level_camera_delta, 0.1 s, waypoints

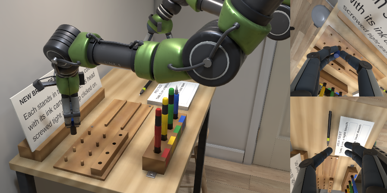R 55 446 1157, 0 100 -1, 100 0 -8, 30, tips 0 -24 145, 12 23 147, -12 23 146. L -193 484 766, 2 100 -8, -27 8 96, 4, tips 0 10 144, 12 -9 146, -12 -12 146. Base. Camera 585, 0 47 88, 100 -1 0

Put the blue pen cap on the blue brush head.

R500500500501499501501t500500500i500501500m500500500 L530459513500500499496t500483492i500514493m500515493 B499500500
